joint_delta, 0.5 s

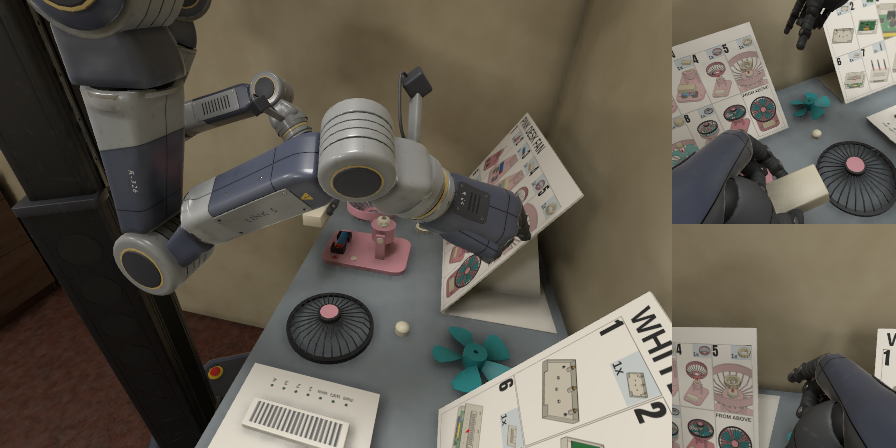R joints 18 -4 13 121 32 -73 22, 446 -267 238, 38 55 -74, 82 -57 0, 72, tips 15 -12 123, 15 106 124, 6 44 75, -10 40 66, -21 39 60. L joints 10 -22 -36 124 11 -70 -2, 274 -34 166, -18 -33 -92, -87 49 0, 16, tips 15 -26 124, 15 -69 125, 6 -45 63, -10 -42 56, -22 -42 51. Torso joints 684. Base. Camera 191 -602 490, 17 83 -54, 98 -22 -3

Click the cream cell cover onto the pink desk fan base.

R500501500499499500501499t500500500i500500500m500500500r500500500l500500501 L497407742532683470258485t505462482i507539482m500500500r500500500l501500500 B500500500
